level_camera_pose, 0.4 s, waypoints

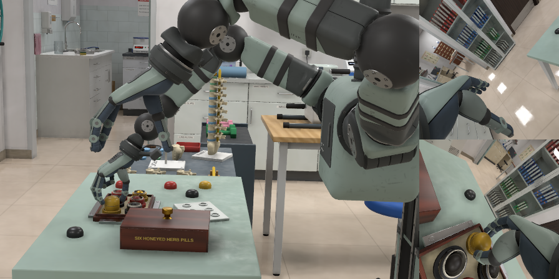R -230 434 1431, 1 100 1, -94 1 -35, 39, tips 12 13 104, 20 64 105, 5 65 105, -8 35 47. L -105 173 843, 0 100 0, 100 0 -4, 81, tips 13 10 103, 18 -89 104, 3 -89 105, -11 -90 102. Base. Camera 482, 1 19 98, 100 -3 0
R442608608501600501406501465039t500500500i500500500m500500500r500500500 L474543461500600500600500496081t500500500i500500500m500500500r500500500 B500500500

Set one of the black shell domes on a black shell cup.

R442607607501600501406501466046t500496500i500506500m500505500r500499507 B499500500
